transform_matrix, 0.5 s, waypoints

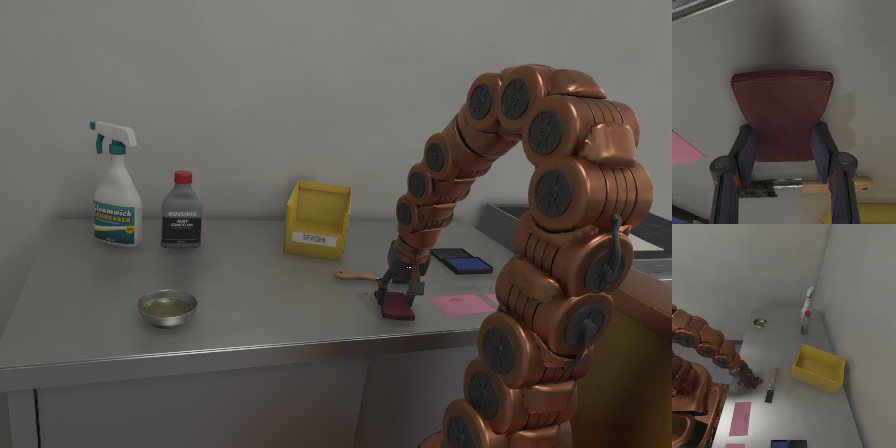R 32 -384 21, -7 -30 -95, 97 -24 1, 46. Camera 525 430 493, -36 -87 -33, -93 34 14
matrix: 0.235 0.970 -0.068 0.032 0.923 -0.245 -0.297 -0.384 -0.304 0.007 -0.953 0.021; gripper: 0.046

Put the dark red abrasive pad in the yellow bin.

matrix: 0.236 0.969 -0.073 0.001 0.924 -0.247 -0.292 -0.416 -0.301 0.001 -0.954 0.020; gripper: 0.045
